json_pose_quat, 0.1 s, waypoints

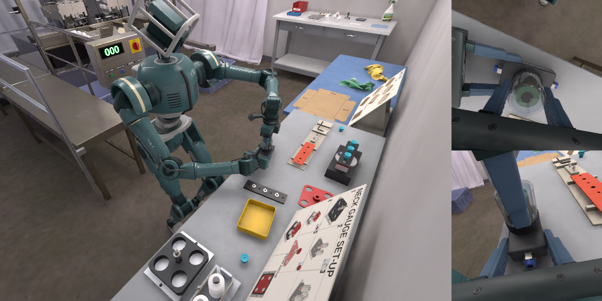R 476 139 24, -17 90 -41, 98 18 0, 56. L 470 174 71, 0 0 -100, -25 97 0, 51. Base. Camera 869 -592 754, -49 57 -65, 76 65 0
{"right": {"position": [0.476, 0.139, 0.024], "rotation": [0.419, -0.536, -0.645, -0.348], "gripper": 0.056}, "left": {"position": [0.470, 0.174, 0.071], "rotation": [0.002, -0.127, 0.992, 0.002], "gripper": 0.051}, "base": [0.000, 0.000, 0.000]}

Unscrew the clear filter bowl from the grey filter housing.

{"right": {"position": [0.476, 0.139, 0.023], "rotation": [0.418, -0.537, -0.645, -0.348], "gripper": 0.040}, "left": {"position": [0.470, 0.174, 0.070], "rotation": [0.001, -0.128, 0.992, 0.002], "gripper": 0.040}}
